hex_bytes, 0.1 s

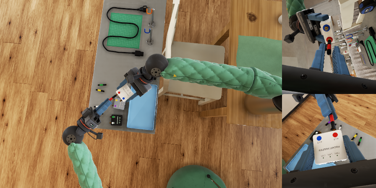R -77 807 124, -64 66 -40, -61 -11 79, 57. L -149 811 85, 71 -4 70, -35 84 41, 17. Camera 1028, -1 99 15, 100 1 0

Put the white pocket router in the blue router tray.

80080080080080080091D7FB8048137F98A4764D7A
